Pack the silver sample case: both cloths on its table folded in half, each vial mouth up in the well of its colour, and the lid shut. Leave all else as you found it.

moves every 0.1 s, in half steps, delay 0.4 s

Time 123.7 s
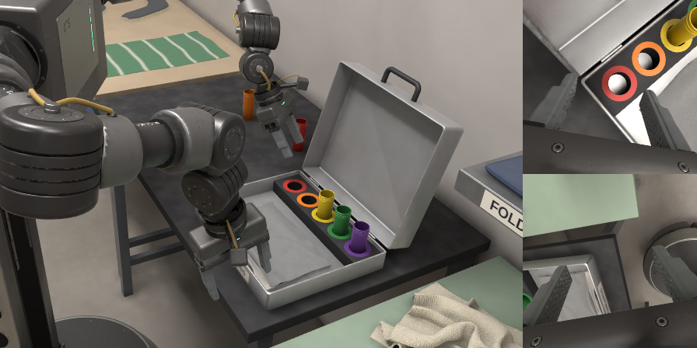C533 R503665437520597511415523453085e453576385 L529678573547586481462501407066e488590645

L462502631500498500500
L466502631500498500500
L470502631500498500500
L470502633500498500500
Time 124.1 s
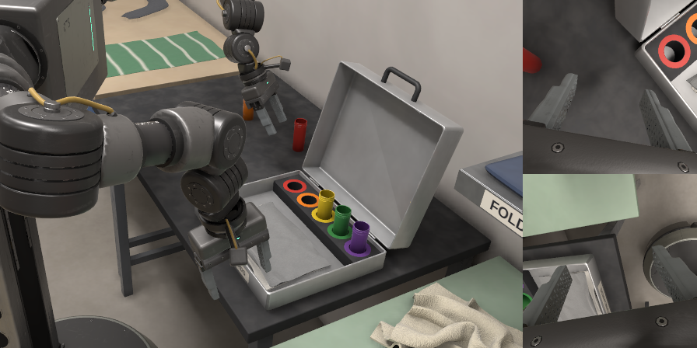C533 R503665437520597511415523453085e453576385 L520678598547587482464500407066e468591667

L470502631500498500500
L470502631500496500500
L470502629
L474508619
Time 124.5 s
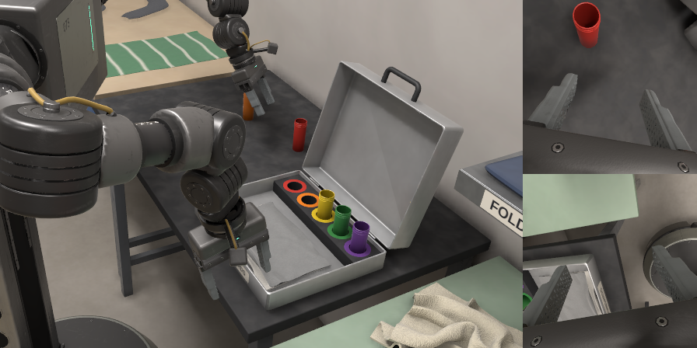C533 R503665437520597511415523453085e453576385 L514679625547587483465500406066e442594682

L479520595
L486524564502498500500
L493518534
hold
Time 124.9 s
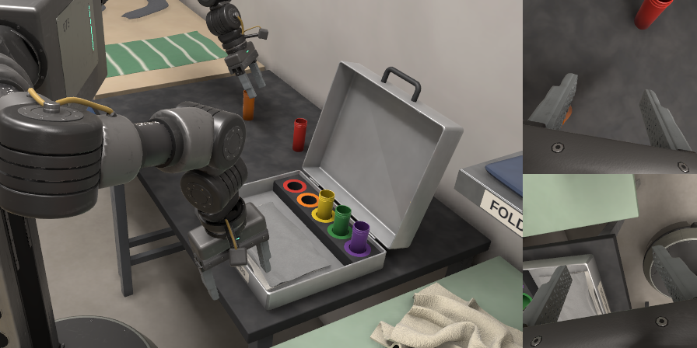C533 R503665437520597511415523453085e453576385 L508679650547587483467500406066e422596688

hold
hold
hold
L500528498500500500486
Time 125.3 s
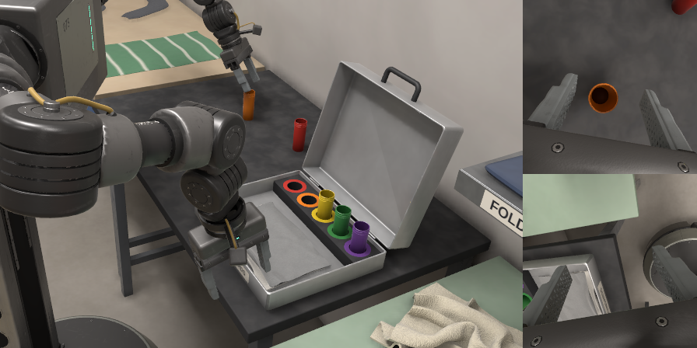C533 R503665437520597511415523453085e453576385 L505683662547587484467501406066e418597688

L498556498
L496570500
L500558500
L498536500
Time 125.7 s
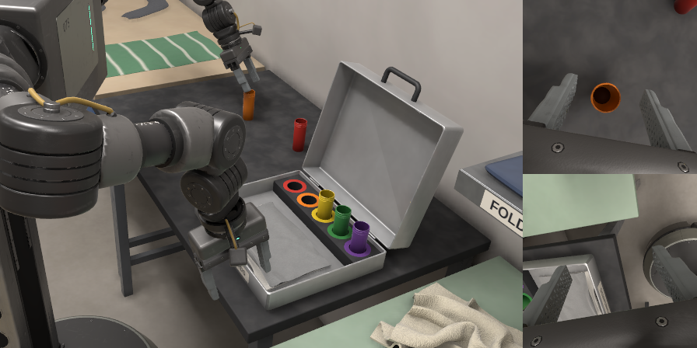C533 R503665437520597511415523453085e453576385 L505683662547587484467501405066e419597688

L498514500500500500460
L498500500500500500460
L500498500500500500462
hold
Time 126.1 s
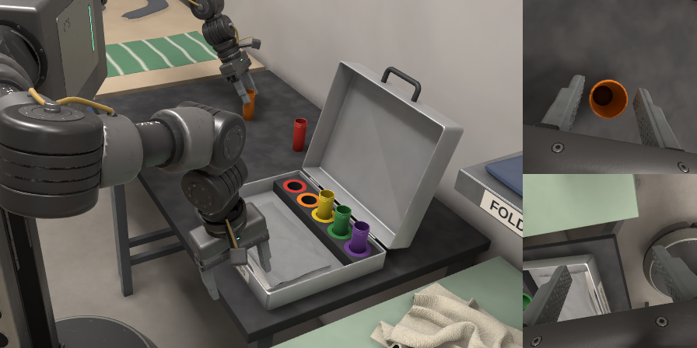C533 R503665437520597511415523453085e453576385 L505695661547587484467501405052e424599687

hold
hold
hold
hold
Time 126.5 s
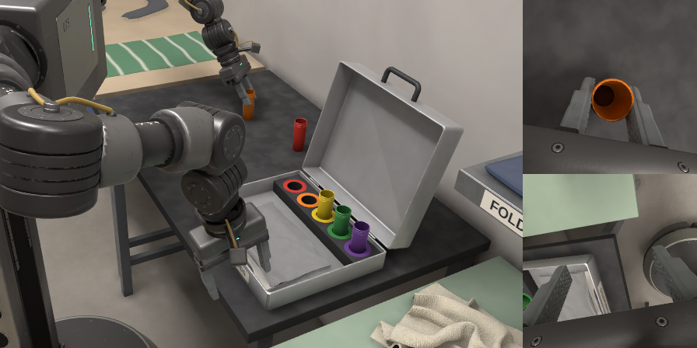C533 R503665437520597511415523453085e453576385 L505696661547587484467501406032e424599687

L500492498
L500462498
L502426490
L509408462
L516412427
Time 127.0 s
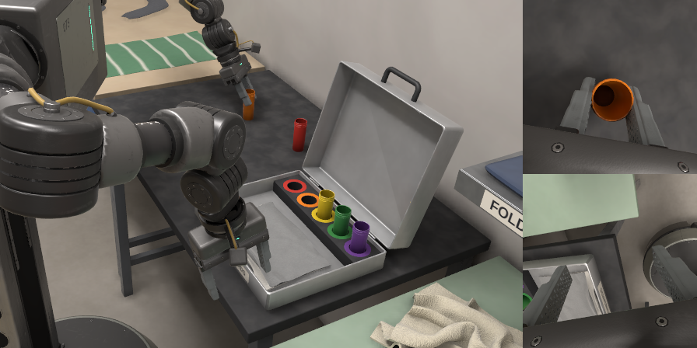C533 R503665437520597511415523453085e453576385 L505695661547587484467501406032e423599687

L525444393
Re500502500 L532474371e590488483
L536494359e617488472
L536496359e627488460
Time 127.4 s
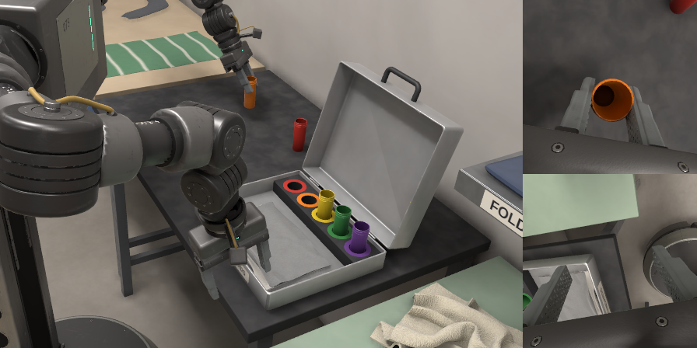C533 R503665437520597511415523453085e453576385 L506680655547587484468501405032e421596688

L532498359498502500500e630488446
L530498359e636486434
L534498359
L538496361
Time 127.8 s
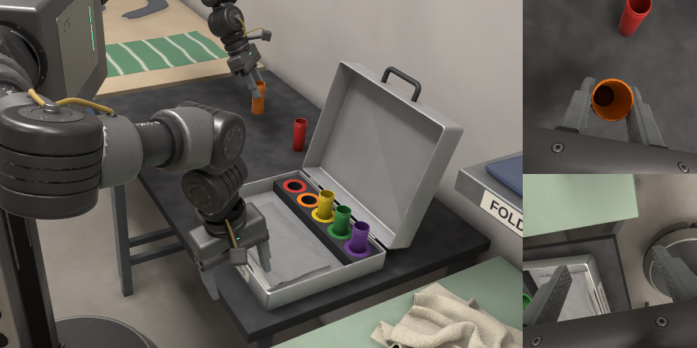C533 R503665437520597511415522453085e453576385 L513677628547587485467501405032e441594683

L542498361
L546498365
L548500366e608486369
L552500366e592490365
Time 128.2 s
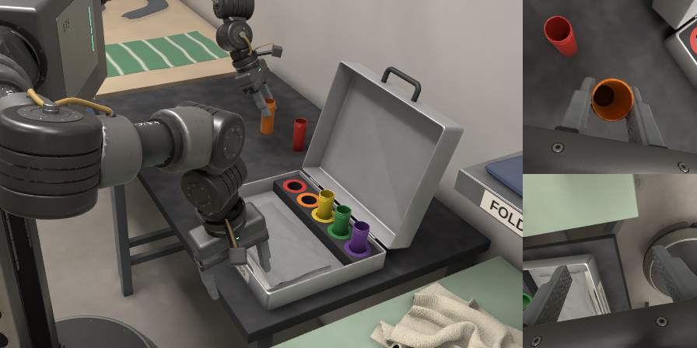C533 R503665437520597511415523453085e453577385 L520676601547587483467500406032e468592667

L556500368e578498366
L558502368e564504366
L556508380
L553516394500502498500
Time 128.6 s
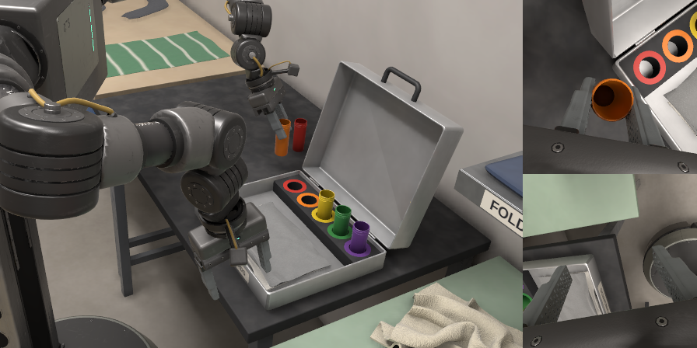C533 R503665437520597511415523453085e453577385 L528676577547587484467500406032e485591649

L538532429
L521542461
L508534488
hold
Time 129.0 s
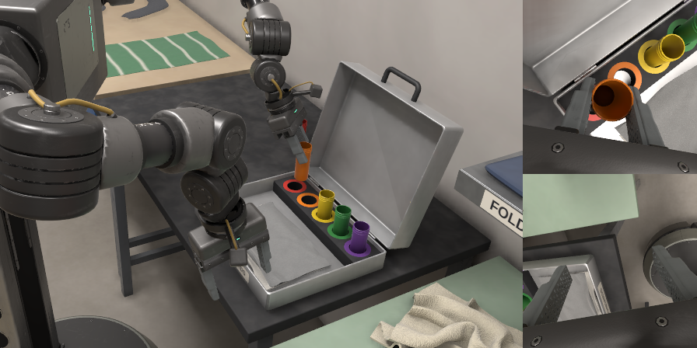C533 R503665437520597511415523453085e453577385 L541678550547587484466500406032e500592617

hold
hold
hold
L500500502
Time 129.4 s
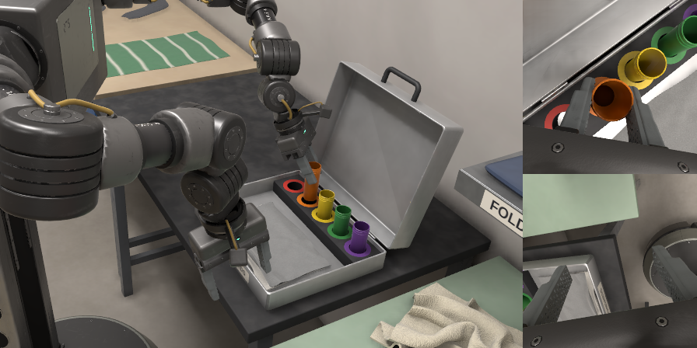C533 R503665437520597511415523452085e453577385 L543684544547587483466500406032e501597611

L498502502
L496504502
L496508502
L498512502
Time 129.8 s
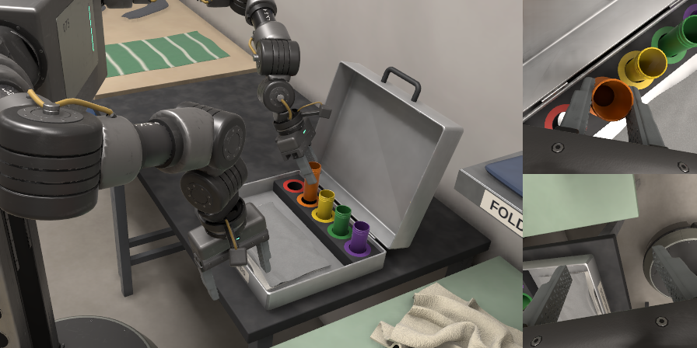C533 R503665437520597511415523453085e453577385 L543684545547587483466500406032e501597612

L500512500
L500512500
L500512500
L500514500
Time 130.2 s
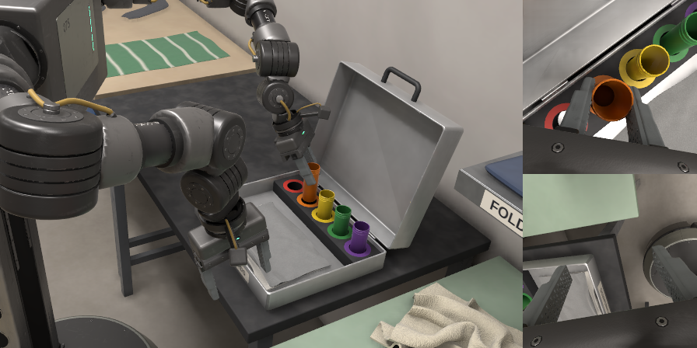C533 R503665437520597511415523453085e453577385 L543685545547587483466500406032e501598612

L500512500
L500512500
L500512500
L498512500
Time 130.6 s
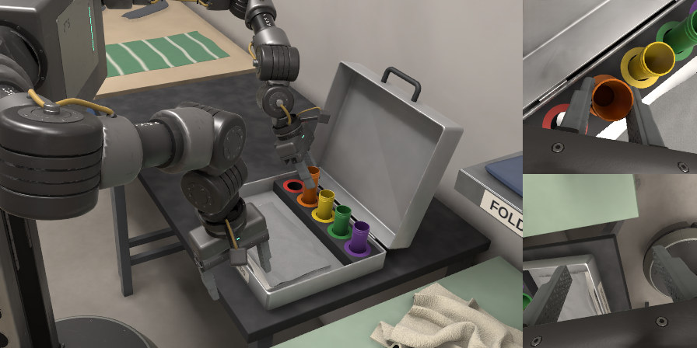C533 R503665437520597511415523453085e453577385 L543688545547587483466500406032e501600612

L498512500
L500512500
L500512500
L500512500
